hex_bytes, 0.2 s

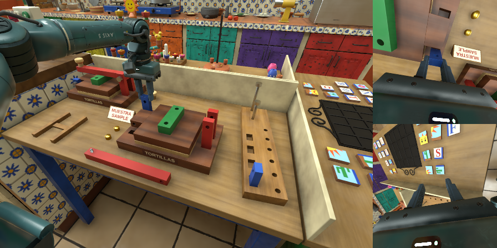R 423 195 205, 26 85 45, -22 51 -83, 52. L -143 303 551, 0 100 0, -94 0 34, 29. Base. Head 20 38. Camera 425, 0 61 79, 100 0 0

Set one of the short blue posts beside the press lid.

80080080080080080086E80880486C800800800FF0800800800800800
